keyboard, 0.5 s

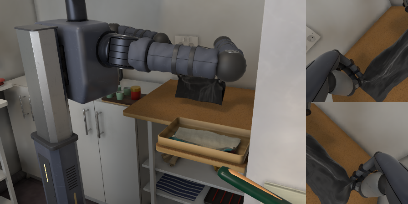R 294 408 1259, 4 99 12, 32 -12 94, 0, tips 14 40 125, 22 53 126, 4 53 126, -12 47 122, -28 49 109. L 125 409 1357, 8 99 9, -68 12 -73, 0, tips 16 -44 123, 21 -57 125, 4 -54 125, -13 -51 121, -28 -53 109. Base. Camera 1421, -1 37 93, 100 3 0

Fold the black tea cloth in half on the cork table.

R> a10 w47 q4 L> a16 w36 q4 B -11 0 -4.4
